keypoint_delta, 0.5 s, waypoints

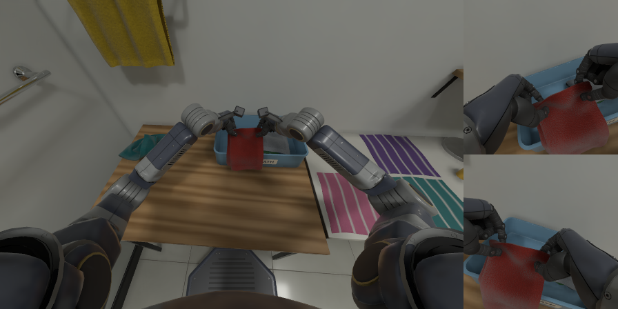R 104 435 445, -39 91 15, 11 -11 99, 0, tips 14 38 123, 16 60 124, 7 45 63, -10 43 56, -22 42 51. L 11 435 450, 40 91 10, -1 11 -99, 0, tips 18 -37 123, 16 -59 124, 7 -45 62, -10 -43 56, -22 -42 51. Base. Head 0 52. Camera 616, 0 79 61, 100 0 0

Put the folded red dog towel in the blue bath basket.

R503548617498499478497502478t503509496i501488496m500500500r500500500l501500500 L500548617500499479501502479t499492497i501508497m500500501r500500500l500500500 B500500500
